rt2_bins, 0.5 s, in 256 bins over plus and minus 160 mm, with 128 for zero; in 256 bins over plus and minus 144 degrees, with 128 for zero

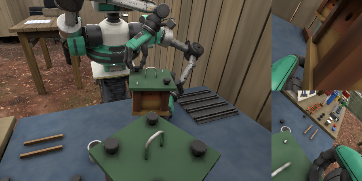R 406 21 255, 0 0 -100, 10 -99 0, 21, tips 14 28 124, 24 65 126, 6 63 125, -10 43 56, -22 42 51. L 475 64 57, 1 -95 -30, -100 -1 0, 78, tips 15 2 124, 24 -91 126, 7 -91 126, -10 -43 56, -22 -42 51. Base. Camera 994 -168 513, -82 26 -51, 30 95 0

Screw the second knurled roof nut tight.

0 129 127 128 128 128 173 170 128 124 128 128 132 128 128 134 128 128 127 131 128 127 130 128 128 128 128 128 128 86 128 128 128 128 128 128 128 128 128 128 128 128 128 128 128 128 128 128
